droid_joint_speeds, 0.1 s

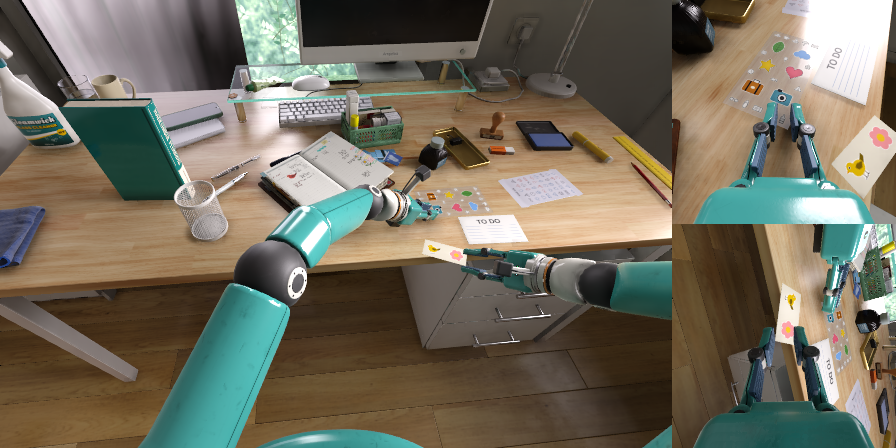R joints 34 22 118 71 38 -13, 509 -307 33, 62 51 -60, 75 -15 64, 25. L joints -26 76 50 48 24 98, 671 -254 19, 37 -75 -54, -90 -44 0, 16. Torso joints 467. Camera 138 -3 603, 65 -2 -76, -4 -100 0

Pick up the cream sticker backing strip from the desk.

[0.30, 0.18, 0.06, 0.35, 0.53, -1.16, 0.74, 0.00, 0.00, 0.00, 0.00, 0.00, 0.00, 0.83, 0.000]
